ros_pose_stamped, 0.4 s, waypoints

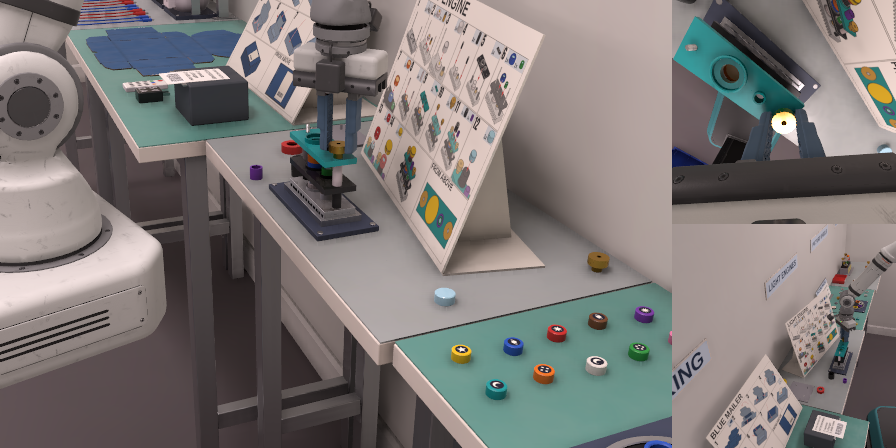R 455 -31 119, 0 0 -100, 50 -86 0, 24. Base. Camera -191 -827 481, 57 70 -42, 78 -62 2
pose: {position: {x: 0.4550, y: -0.0313, z: 0.1190}, orientation: {x: 0.965, y: 0.261, z: 0.001, w: 0.000}}
gripper: {position: 0.0236}
base: {forward: 0.0000, left: 0.0000, turn_left: 0.000}

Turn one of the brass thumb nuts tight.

pose: {position: {x: 0.4542, y: -0.0316, z: 0.1188}, orientation: {x: 0.998, y: 0.068, z: 0.001, w: 0.000}}
gripper: {position: 0.0172}
base: {forward: -0.0001, left: 0.0000, turn_left: 0.000}
